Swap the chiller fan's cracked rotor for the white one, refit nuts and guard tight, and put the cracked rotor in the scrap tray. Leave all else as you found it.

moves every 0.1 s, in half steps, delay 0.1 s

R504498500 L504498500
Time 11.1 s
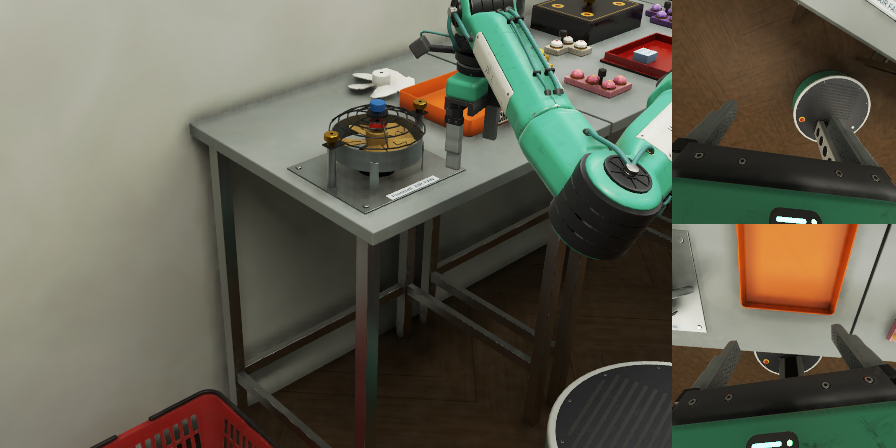C531 R580647682500600500556500583110e651604741 L549651556500600500556499583110e576624472

B503504499
B509516496
B517530492
L492504497 B523540489
L491504495 B526543488
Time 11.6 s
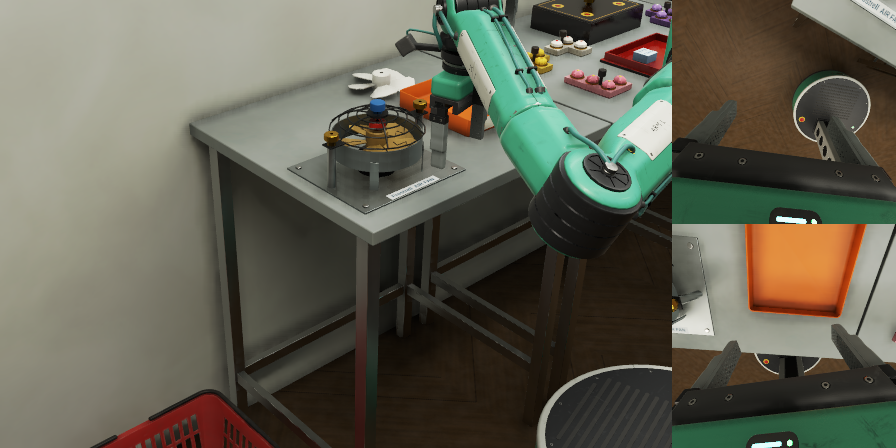C531 R572647679500600500558500581110e643604736 L538651554500600500558500582110e562624469

B524539489
B517529492
B508514496
hold
R511496504
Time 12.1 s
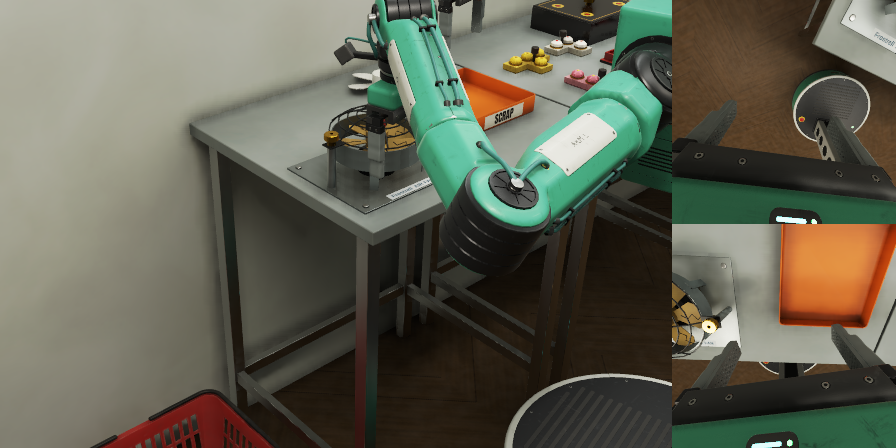C531 R560647675500600500560500580110e634604732 L523651551501600501560499580110e546624466

hold
hold
hold
hold
hold
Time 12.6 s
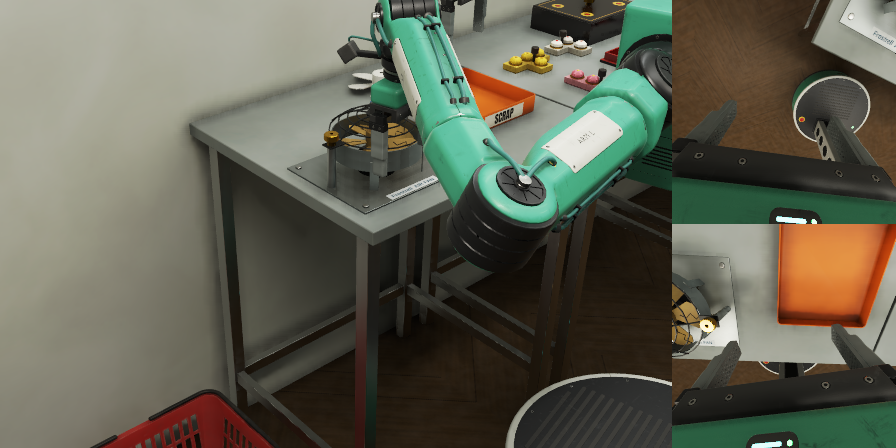C531 R560647675500600500560500580110e633604731 L523651551501600501560499580110e546624466

hold
hold
hold
R497500494500516500460 L496500513500516500460
R494502489500538500460 L492500527500538500460
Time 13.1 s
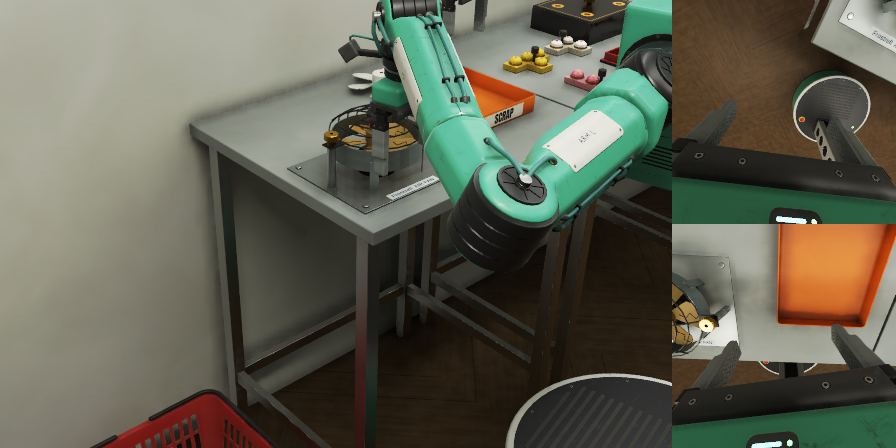C531 R560647675500600500563500577104e633604731 L523651552501600501563499578095e545623466

R489504483500566500460 L486500542500566500460
R485504482500588500460 L481500551500588500463
R482504476500600500469 L476502560500600500500e458438547
R480506473500604500500 L473504565500604500500
R477508469500604502500e470480474 L471500567500604502500
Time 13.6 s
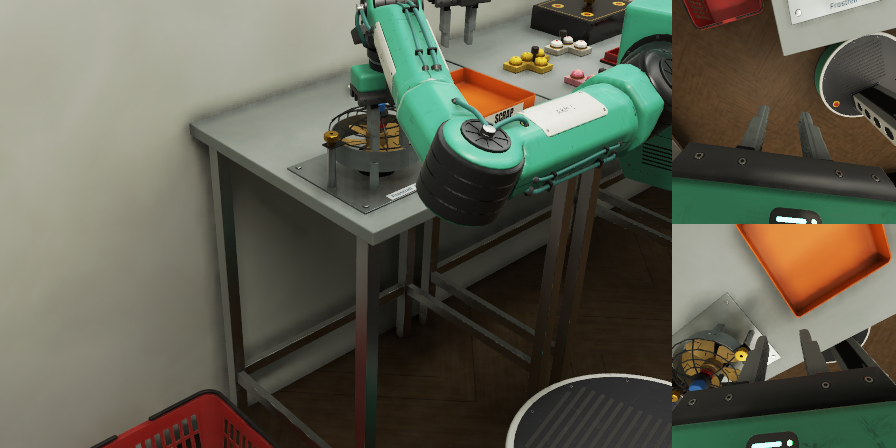C531 R555649669501600500599499510038e627602727 L517652566501600500599499510036e535610476

R475508467500604502500 L472502571502604502500
R475508465500604500500 L472502571502604500500e463440564
R474510463500606500500 L472504571500604500500e463446568
R475508465500604500500 L472502571500604502500e466454570
R475508465500604502500 L474504571502606500500e472454571
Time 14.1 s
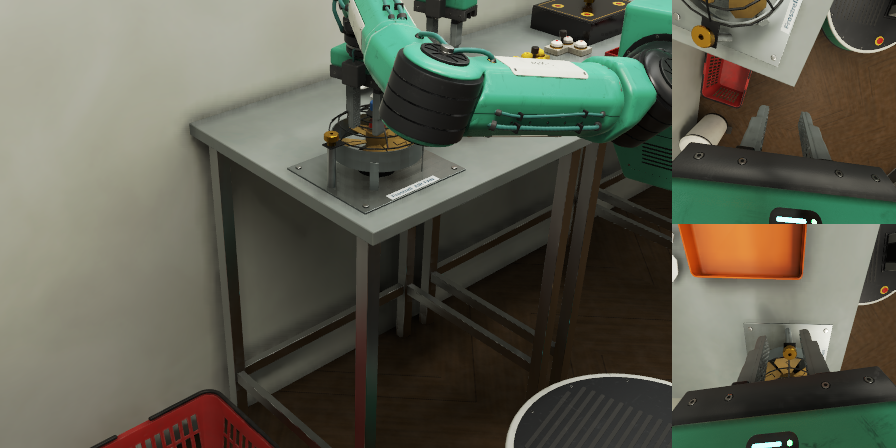C531 R547652660501600500566499425038e619596719 L508653585500600499566499425036e526596494

R475508465500604502500 L474502569502606500500
R477508467500604500500 L472502569502604502500e476462574
R478506471500604500500 L472504569502604500500e479462576
R480504475502604500500 L473502567502604500500e485460577
R485504478502604500500 L478502560502604500500e484482567
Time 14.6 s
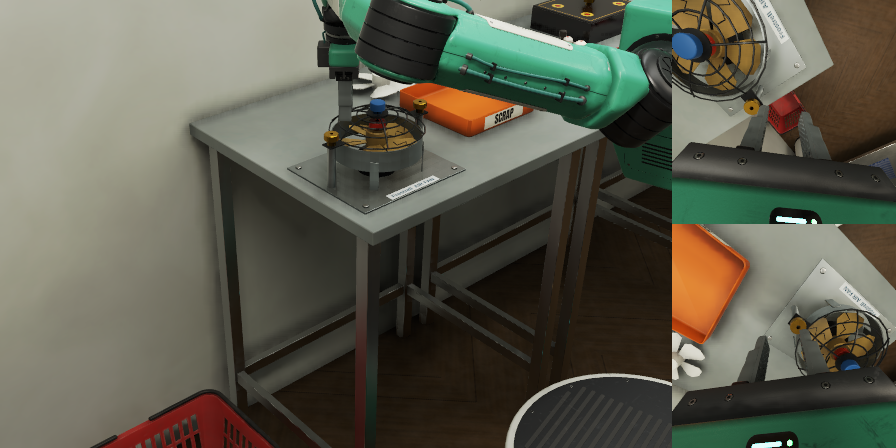C531 R540654652501600500476500403038e612592710 L500655603501600500476500403036e520585513

R487504482500598502500 L481500551502598502500e482502553
R492502485500578502500 L485500539502576502500
R494502489500552500500 L490500528502552502500
R499500494500526500500 L498498514500528500500
R502498498 L501498506
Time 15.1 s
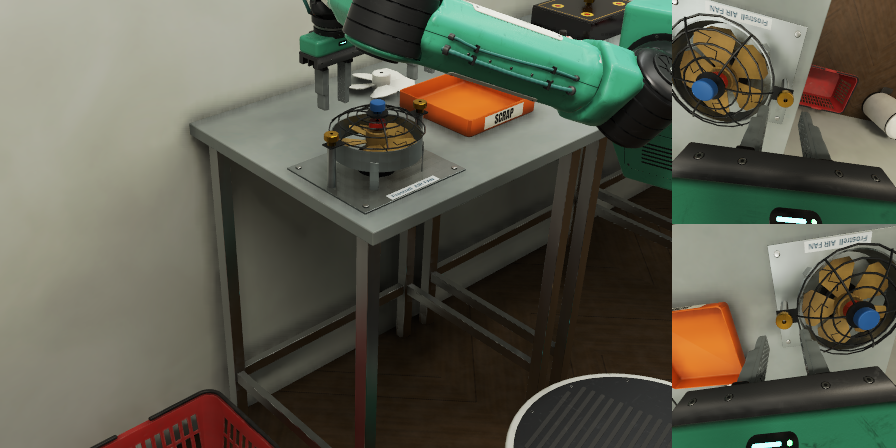C531 R537655648500600500425500434038e609589706 L496656612500600500425500434036e517585522

hold
hold
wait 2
R504498501 L506496499
R506496501 L506494499
hold
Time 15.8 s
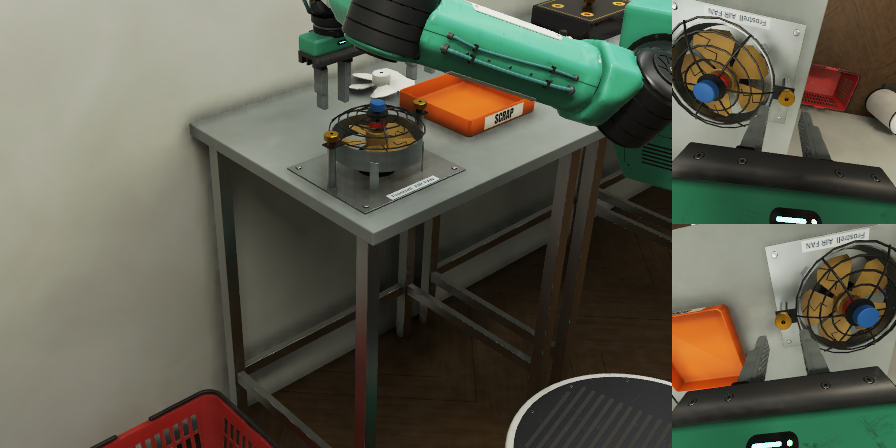C531 R537655648500600500425500434038e609589706 L496655612500600500424500434036e517585522

hold
hold
R502500502500534500500
R502502500500568500500
R502500500500582502500
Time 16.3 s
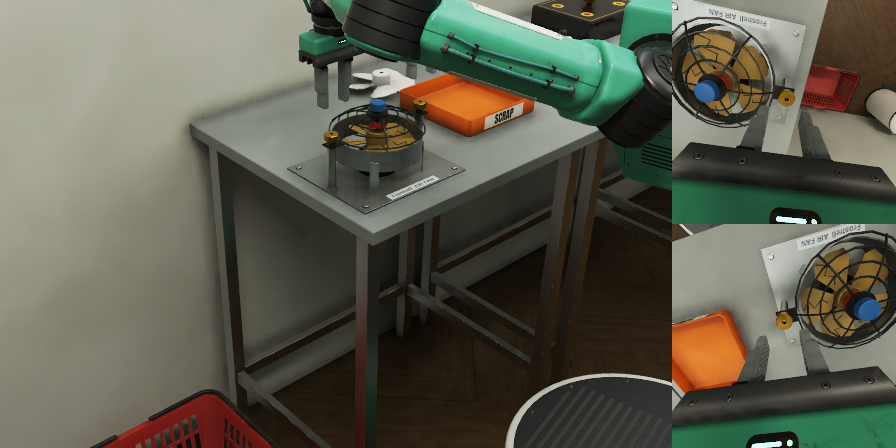C531 R537655648500600500411500454038e610587705 L496655612500600500425500434036e517585522

R504500499500582500500
R504502499500582500500
R502504500500578500500 L504502499500502500500
R502518500500562500500 L502518500500510500500
R502534500500546500500e492500489 L500536498500522500500
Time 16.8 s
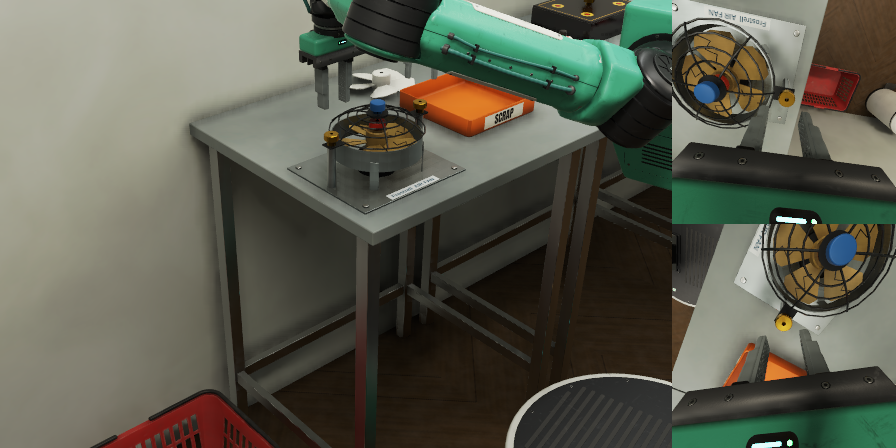C531 R537657648500600500402500521038e610583703 L496657612500600500423500437036e517586522

R502550502500538500500e489510492 L498554498500526500500
R502556502500536500500 L496562499500528502500e494508513
R504550501500536500500 L498556498500528502500e496500515
R504534501500534500500 L502538500500526500500e494508511
R504518499500520500500 L504520499500516500500
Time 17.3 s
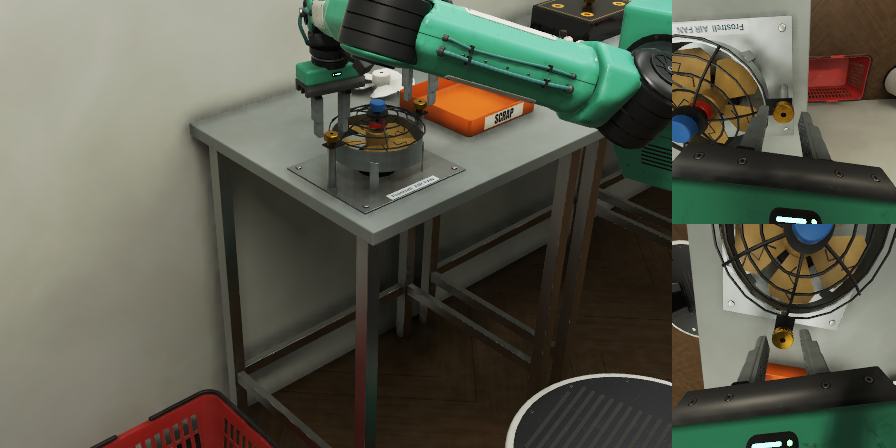C531 R537670649500600500415500553038e608585702 L495671611500600500409500458036e515589524

hold
hold
R504496501500500502463 L504496501500500500463
hold
R502498502500500500500
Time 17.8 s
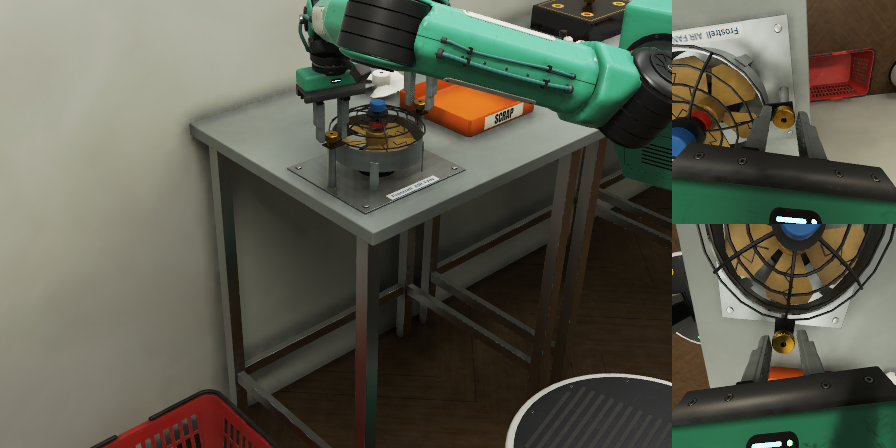C531 R538671648500600500417500555025e608585701 L495672611500600500408500460024e515589524

hold
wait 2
R502498502500454500500 L502498500500454500500
R502498502500408500500 L502498500500406500500
R502498502500388500500 L504498499500386500500
R502498502500388500500 L504498499500386500500
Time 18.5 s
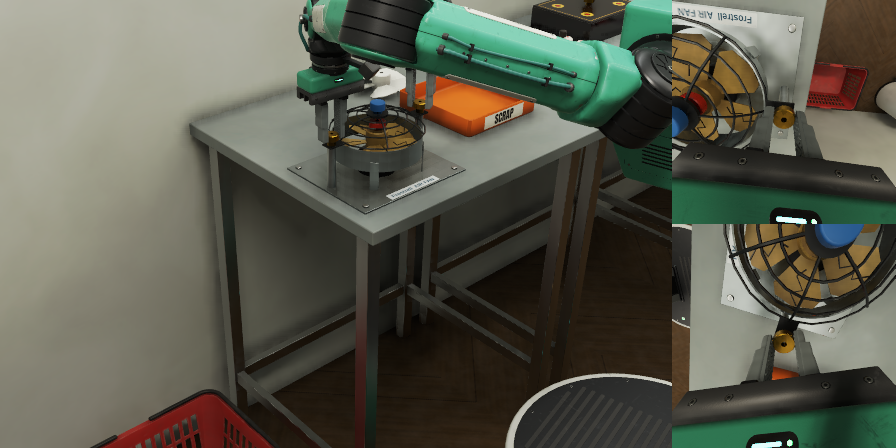C531 R538671648500600500401500516025e607589704 L495672611500600500433500425024e516587525

R502498502500386500500 L504498499500388500500
R502498502500386500500 L504498499498388500500e504486514
R502498502500386500500 L504498501498386500500
R502498502498386500500 L504498501498386500500
R500498502498386500500 L504498501498386498500
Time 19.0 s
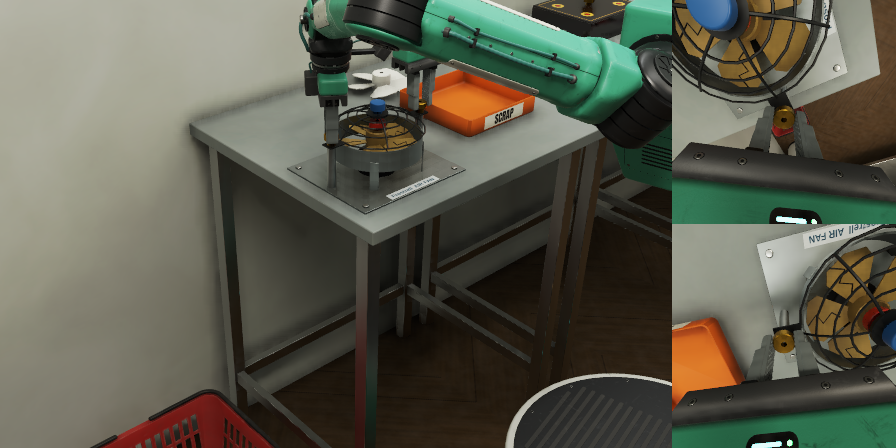C531 R538671648500600500437500423025e607597707 L495672611500600500530501405024e518581528

R500498500498388500500e497520505 L504498501500388498500
R500498500500388500500 L504498501498386500500
R500498500498386500500 L504498501498386500500
R500498500498386500500 L504498501500388498500e501496510
R500498500498388502500 L504498501500388498500e499502506
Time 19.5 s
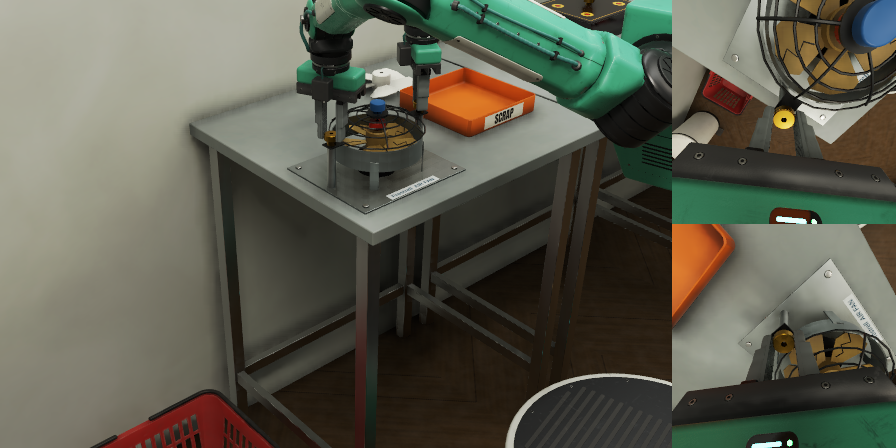C531 R538671648501600501535500406025e606602708 L495672611499600500598501478024e520575531

R500498500498388500500 L504498501500386498500e494510503
R502498500498386500500 L504498501500386498500e497504505
R502498500498386500500 L504498501500388500500e494510501
R502498500498386500500 L504498501500386500500
R502498500498386500500 L504498501500386500500e497502507
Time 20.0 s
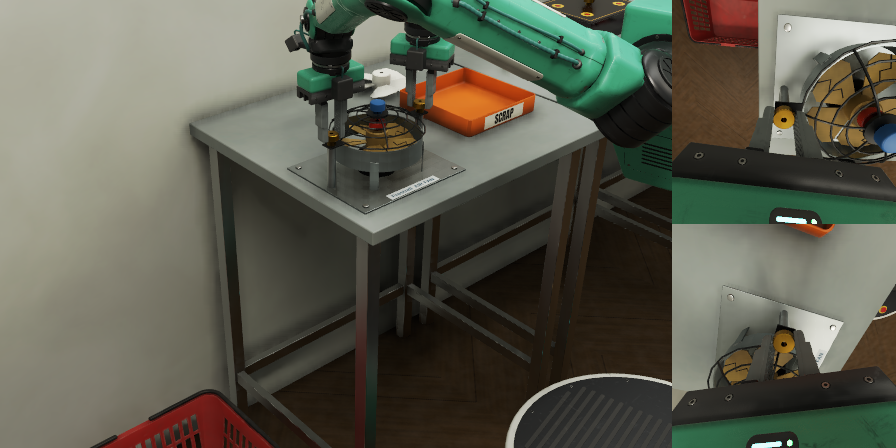C531 R538671648500600501598500482025e606606710 L495672611500600500569500573024e520575531

R502498500498388500500 L504498501500388500500e497504505
R502498500498388500500 L504498501500388500500e494510503
R502498500498386500500 L504498501500386500500e497504505
R502498500498386500500 L504498501500386500500e497506505
R502498500500386500500 L504498501500386500500e497504507
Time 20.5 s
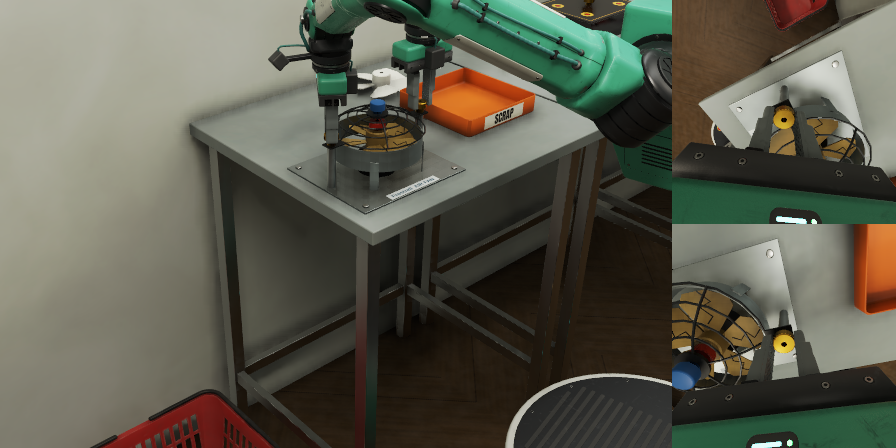C531 R538671648500600500566500576025e606610711 L495671611500600500472500596024e520575531

R502498500500386500500 L504498501500386498500e497506505
R502498500500386500500 L504498501500386498500e497504505
R502498500500388500500 L504498501500388500500
R502498500500394500500 L504500501500396500500
R502498500500432500500 L504500501500432500500
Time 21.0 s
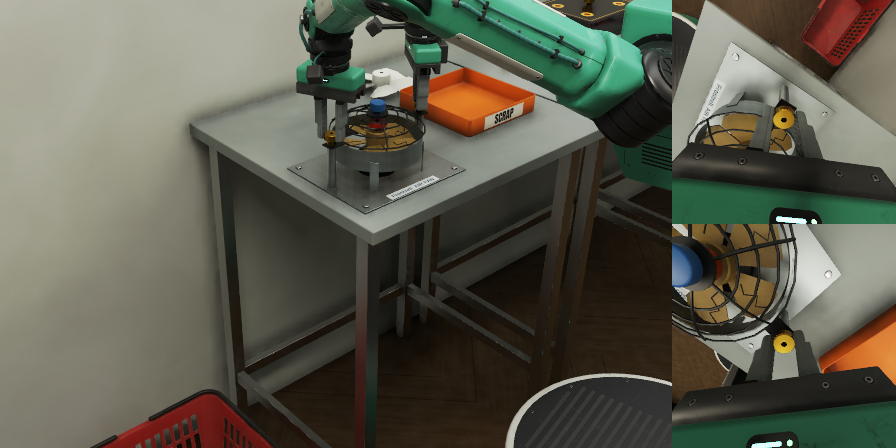C531 R538671648500600500469500595025e606613711 L495671611500600500403500525024e521573533

R502498500500474500510 L504500501500474500510
R502498500500496500509 L504500501500496498509
hold
hold
hold
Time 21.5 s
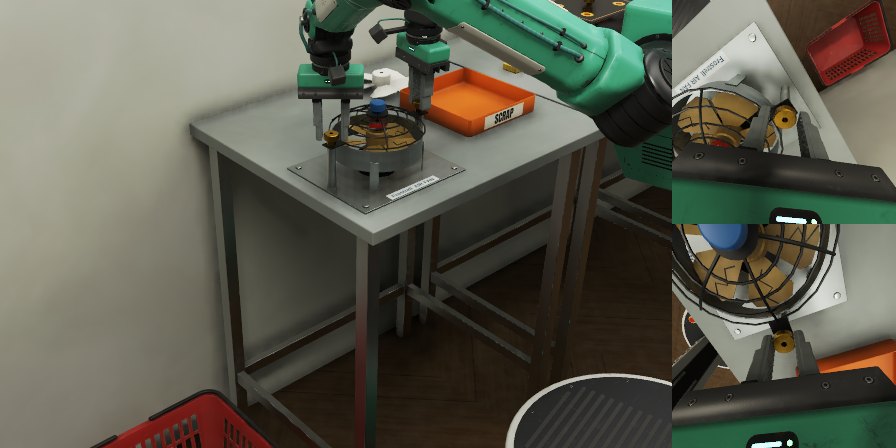C531 R538671648500600500450500587025e606613711 L495672611501600500400501505033e522572533

hold
hold
hold
R504498501500546500500 L504496499500546502500
R502498502500592500500e500490498 L502496500500594502500
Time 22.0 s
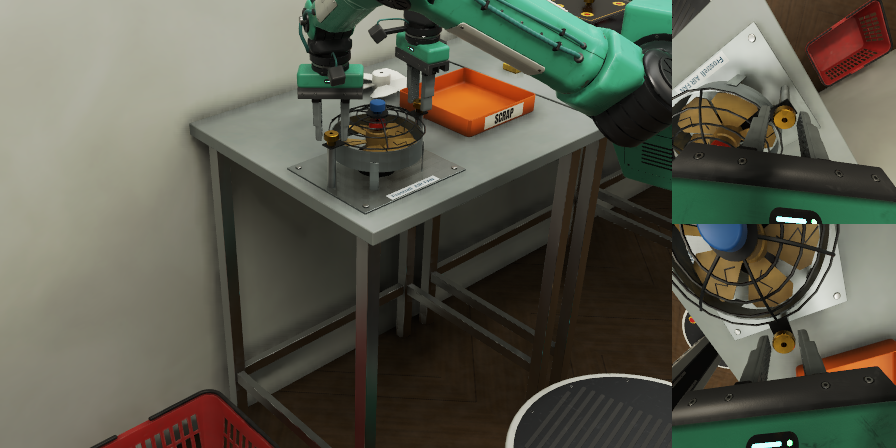C531 R538671648500600500461500592034e606613711 L495672611500600500401500517033e521573533

R502498500500612500500 L502498500500614500500
R502498500500614500500 L502498500500614500500e482540485
R504498501500614500500 L502498500500612500500
R504498501500614500500 L502498500500614500500
R504498499500614500500 L502496500502614500500
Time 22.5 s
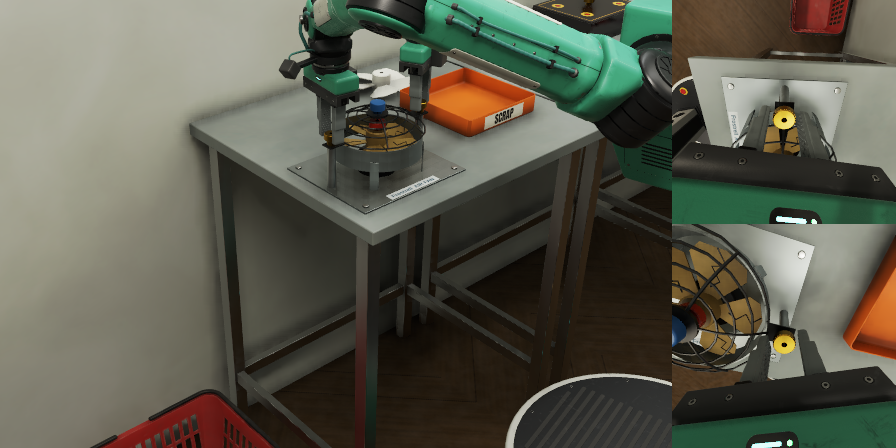C531 R538671648500600500560500580034e606610710 L495672611500600500465500594033e518581528

R502498500500616500500 L504498499502614500500
R502498500500614502500e499484496 L502498500500614500500
R502498502500614502500 L502498500500614500500
R504498501500614500500 L502496500500614502500
R504498501500614500500 L504498499500614502500
